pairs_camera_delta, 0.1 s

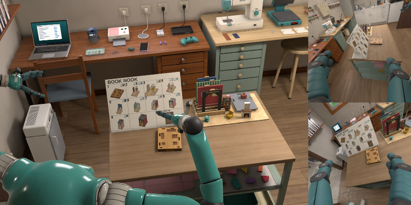R 89 63 1478, -21 -9 97, 94 26 23, 126, tips 0 -75 146, 12 74 147, -12 74 147. L -544 -86 1668, 86 9 50, 27 75 -60, 126, tips 0 75 145, 12 -74 147, -12 -74 147. Base. Camera 2152, -7 -80 -59

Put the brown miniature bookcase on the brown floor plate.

R: position x=+0 y=+0 z=+0 | L: position x=+0 y=+0 z=+0 | base forward=-3 left=-14 turn_left=+1.3
